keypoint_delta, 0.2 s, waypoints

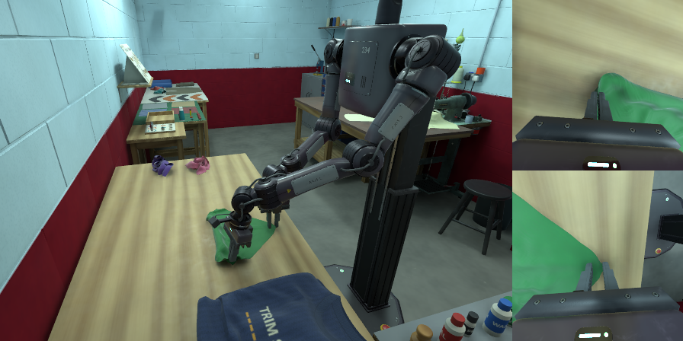R 64 649 905, 0 100 0, 96 0 28, 18. L -76 634 709, -19 98 -6, -44 -3 90, 2. Base. Camera 1463, 0 42 91, 100 0 0

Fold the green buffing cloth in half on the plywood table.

R501504501506499502494499499 L501500500500500496496499505 B500500500
